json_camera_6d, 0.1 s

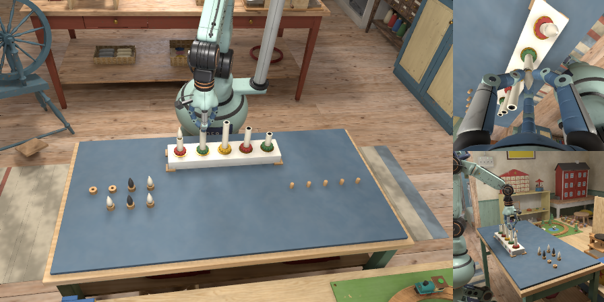R -76 -86 1159, -6 73 69, -10 -69 72, 13, tips 0 -15 146, 13 8 147, -11 7 146. Base. Camera 913, 6 -72 -69
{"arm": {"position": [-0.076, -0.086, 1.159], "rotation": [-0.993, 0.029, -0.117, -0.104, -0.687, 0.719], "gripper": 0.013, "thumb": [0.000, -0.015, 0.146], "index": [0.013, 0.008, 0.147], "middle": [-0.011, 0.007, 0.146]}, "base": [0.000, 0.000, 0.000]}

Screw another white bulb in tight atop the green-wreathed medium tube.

{"arm": {"position": [-0.076, -0.086, 1.158], "rotation": [-0.998, -0.026, -0.060, -0.026, -0.687, 0.726], "gripper": 0.012, "thumb": [0.000, -0.016, 0.146], "index": [0.014, 0.009, 0.147], "middle": [-0.012, 0.008, 0.146]}, "base": [0.000, 0.000, 0.000]}
